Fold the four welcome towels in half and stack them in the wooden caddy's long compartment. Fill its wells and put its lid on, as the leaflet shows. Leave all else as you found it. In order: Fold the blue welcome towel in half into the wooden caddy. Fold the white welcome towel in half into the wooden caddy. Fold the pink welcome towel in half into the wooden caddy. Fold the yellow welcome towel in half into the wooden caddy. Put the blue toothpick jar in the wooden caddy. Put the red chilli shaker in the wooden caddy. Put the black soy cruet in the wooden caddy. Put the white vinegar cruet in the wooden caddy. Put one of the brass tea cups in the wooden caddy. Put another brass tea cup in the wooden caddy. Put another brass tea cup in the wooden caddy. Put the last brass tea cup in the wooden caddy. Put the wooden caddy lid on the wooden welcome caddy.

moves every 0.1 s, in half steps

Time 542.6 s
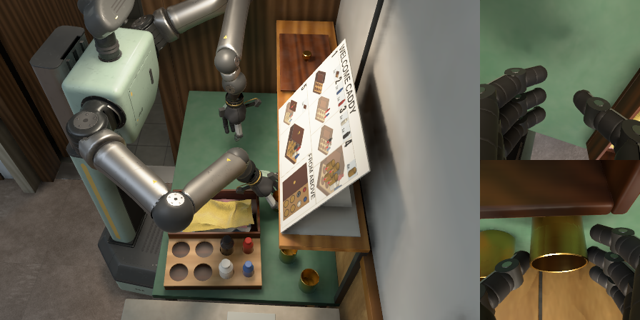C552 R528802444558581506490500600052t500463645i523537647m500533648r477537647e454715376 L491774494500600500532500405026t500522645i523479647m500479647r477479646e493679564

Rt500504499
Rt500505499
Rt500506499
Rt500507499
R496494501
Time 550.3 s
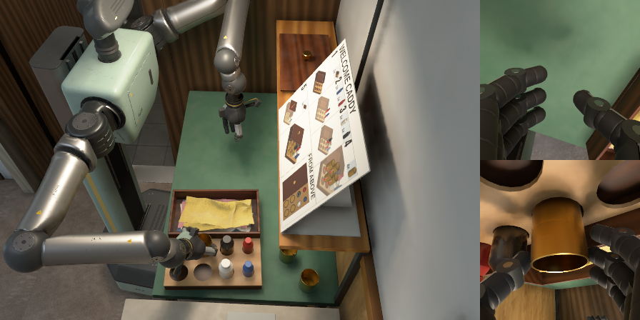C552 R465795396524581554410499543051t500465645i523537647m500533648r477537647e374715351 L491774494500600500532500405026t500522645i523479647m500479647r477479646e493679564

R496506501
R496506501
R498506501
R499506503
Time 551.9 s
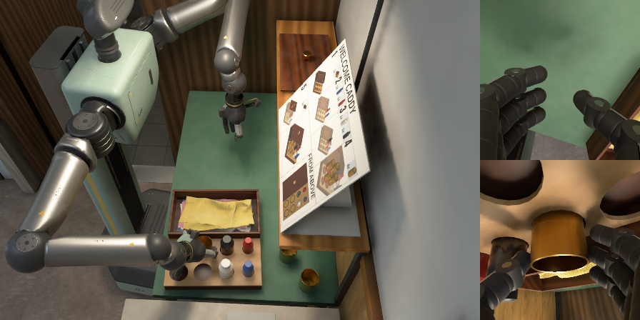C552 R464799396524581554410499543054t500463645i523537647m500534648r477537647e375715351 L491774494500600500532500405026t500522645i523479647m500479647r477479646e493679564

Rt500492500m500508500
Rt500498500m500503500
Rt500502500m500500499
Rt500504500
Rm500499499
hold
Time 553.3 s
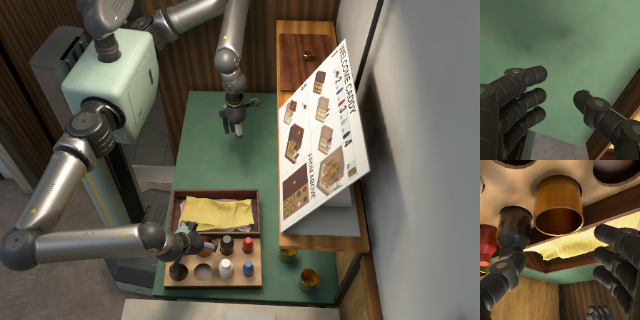C552 R465786396527581552411500546065t500458645i523540647m500540647r477540647e372715352 L491774494500600500532500405026t500522645i523479647m500479647r477479646e493679564

R531452497498516501500
R539466496498518501500
R543480495496522501500
R545488496496522501500
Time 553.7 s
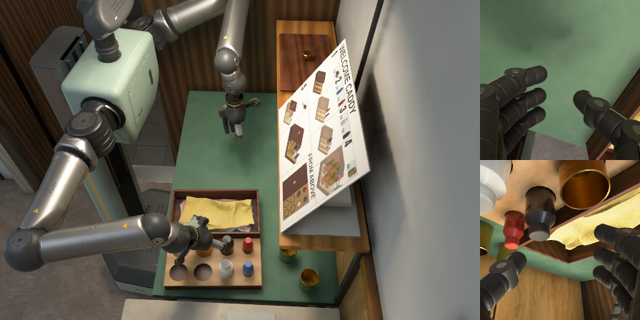C552 R475780394534582545419500559065t500458645i523540647m500540647r477541647e375714351 L491774494500600500532500405026t500522645i523479647m500479647r477479646e493679564

R547492495499524503500
R552494495499524503500
R556494496497524503500
R558494495497524503500
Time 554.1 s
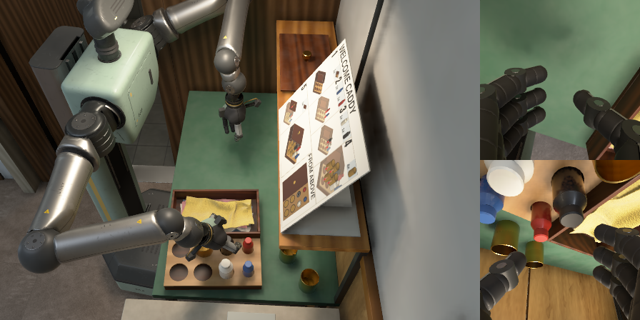C552 R487779393539584538431499572065t500458645i523540647m500540647r477541647e384713350 L491774494500600500532500405026t500522645i523479647m500479647r477479646e493679564

R556496496496524501500
R555496499496522501500
R553496499497522503500
R551498500499522503500e553490504
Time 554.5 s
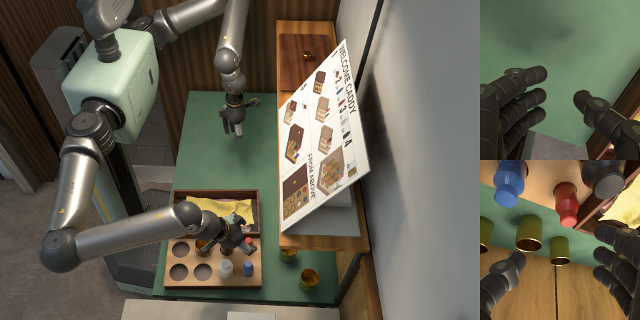C552 R499779392543585529445500583065t500458645i523540647m500540647r477541647e396712350 L491774494500600500532500405026t500522645i523479647m500479647r477479646e493679564

R551502500498520501500e551490504
R551506500498518501500e551492504
R548512503500516500500
R548516503500516500500
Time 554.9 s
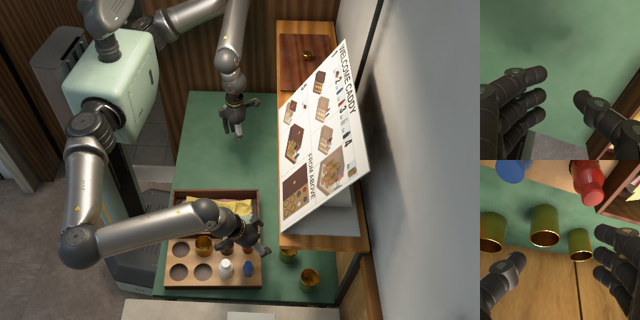C552 R511781391546586523456500590065t500458645i523540647m500540647r477541647e406711351 L491774494500600500532500405026t500522645i523479647m500479647r477479646e493679564

R546520504498518501500
R547524506498518501500
R546528508500516500500
R543528507500516500500
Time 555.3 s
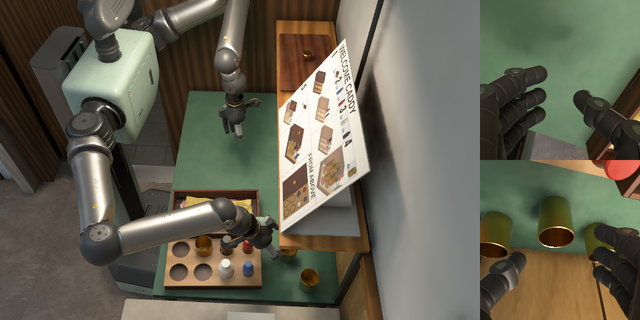C552 R522787392548586517468499595065t500458645i523540647m500540647r477541647e417712353 L491774494500600500532500405026t500522645i523479647m500479647r477479646e493679564

R536522506498514501500
R526516505498510501500
R517512504499506498500
R506506504
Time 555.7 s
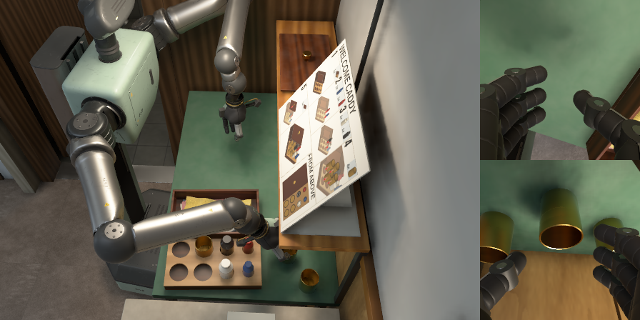C552 R527791393549586513474500597065t500458645i523540647m500540647r477541647e424713356 L491774494500600500532500405026t500522645i523479647m500479647r477479646e493679564

hold
R499496503
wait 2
R501500502
R503502503
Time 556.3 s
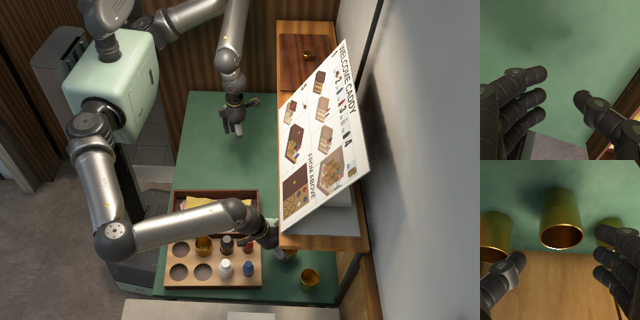C552 R527791393549586513474500597065t500458645i523540647m500540647r477541647e424714356 L491774494500600500532500405026t500522645i523479647m500479647r477479646e493679564

R504506505
R507510506501502502500
R508514505
R508516505498500501500
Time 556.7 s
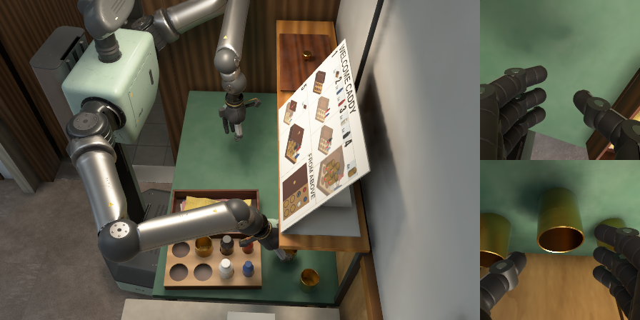C552 R529794394548587513475499597065t500458645i523540647m500540647r477541647e426715357 L491774494500600500532500405026t500522645i523479647m500479647r477479646e493679564

R506516504
R507516506
R506516504
R504516505
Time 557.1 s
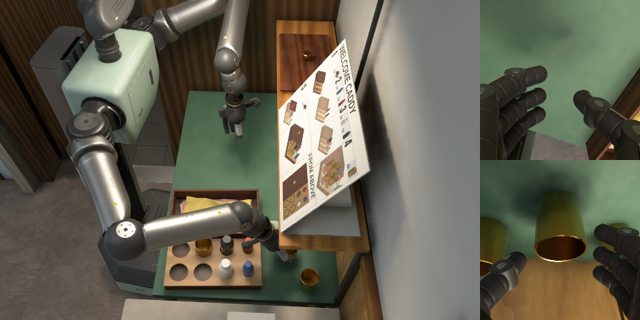C552 R531798394548587512475500597065t500458645i523540647m500540647r477541647e429716358 L491774494500600500532500405026t500522645i523479647m500479647r477479646e493679564

R502516506
R501514504
R501508504
R501506502
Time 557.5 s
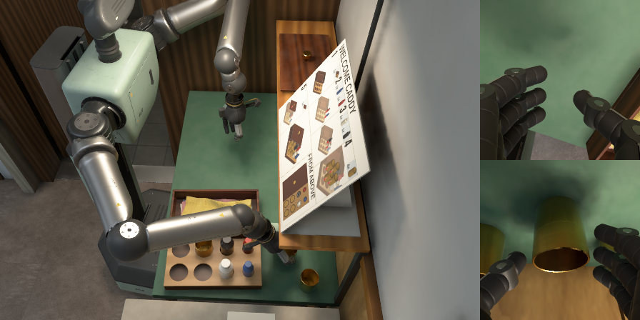C552 R532801395548587512475500597065t500458645i523540647m500540647r477541647e430718359 L491774494500600500532500405026t500522645i523479647m500479647r477479646e493679564

hold
hold
hold
Rt500506500i500494500m500494500r500494500
Rm500495501
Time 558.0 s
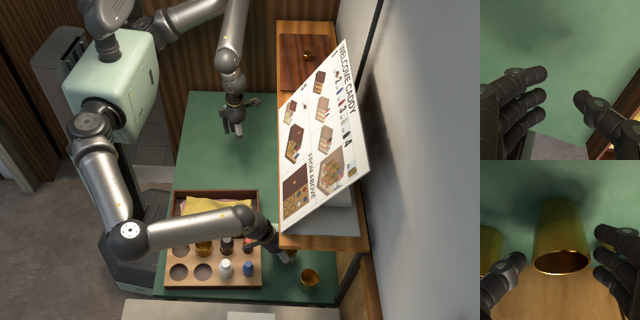C552 R532802395548587512475500597064t500458645i523540647m500540647r477540647e430718359 L491774494500600500532500405026t500522645i523479647m500479647r477479646e493679564

Rm500495501
Rm500495501
Rm500494500
Rm500493500
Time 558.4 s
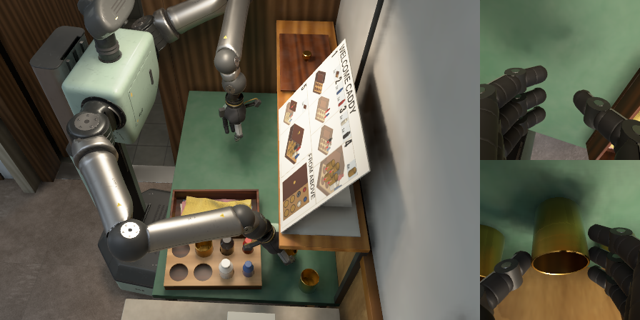C552 R532802395548587512475500597054t500463645i523535647m500535648r477535647e430718359 L491774494500600500532500405026t500522645i523479647m500479647r477479646e493679564

Rm500494499
Rt500502501
Rt500503501
Rt500505501
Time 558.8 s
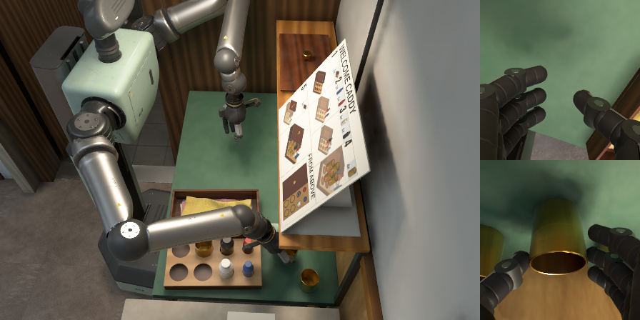C552 R532802395548587512475500597052t500462645i523535647m500533648r477535647e430718359 L491774494500600500532500405026t500522645i523479647m500479647r477479646e493679564

Rt500506500
Rt500507500
Rt500507499
R497492503
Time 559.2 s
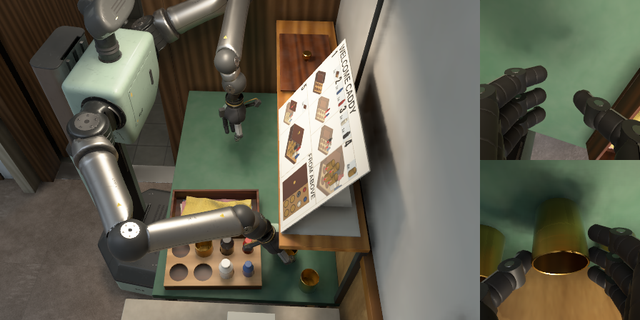C552 R532802395548587512475500597051t500465646i523535647m500534648r477535647e430718359 L491774494500600500532500405026t500522645i523479647m500479647r477479646e493679564

R497484503
R494474502
R493468503
R490460502e497478497
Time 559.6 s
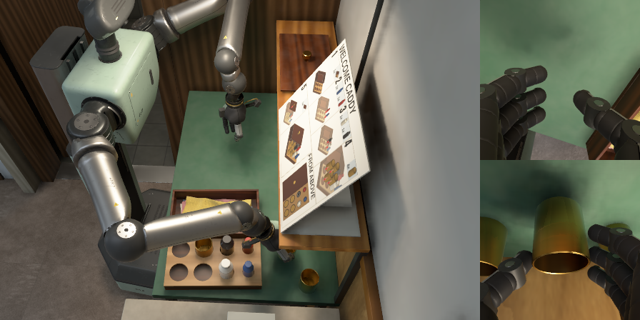C552 R531797395548587512475500597051t500466646i523535647m500535648r477535647e429716358 L491774494500600500532500405026t500522645i523479647m500479647r477479646e493679564

R485458501
R483458500497498499500
R481460501497496499500
R478460498500496500500
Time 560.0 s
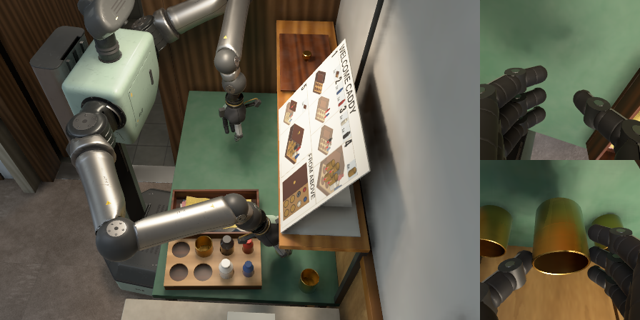C552 R527788394549586512473501596051t500466646i523535647m500535648r477535647e425712356 L491774494500600500532500405026t500522645i523479647m500479647r477479646e493679564

R475462497500496500500
R475464497500496500500
R474464495500494500500
R473464495500490500500
